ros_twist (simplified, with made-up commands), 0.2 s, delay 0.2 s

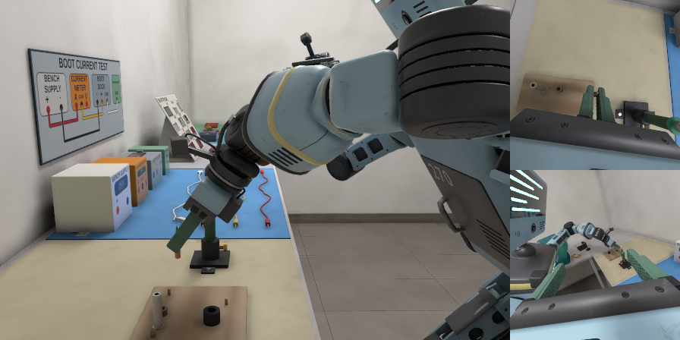R 366 -285 357, 27 96 -8, 95 -27 -12, 110. L 627 192 89, 59 -7 -81, -11 -99 0, 7. Camera 513 830 336, -1 -98 -21, -100 1 0

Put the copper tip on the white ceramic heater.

right_twist: {linear: {x: 0.000, y: 0.000, z: 0.000}, angular: {x: 0.00, y: 0.00, z: 0.00}}
right_gripper: {position: 0.110}
left_twist: {linear: {x: -0.053, y: -0.162, z: 0.163}, angular: {x: -0.01, y: -0.02, z: -0.38}}
left_gripper: {position: 0.000}
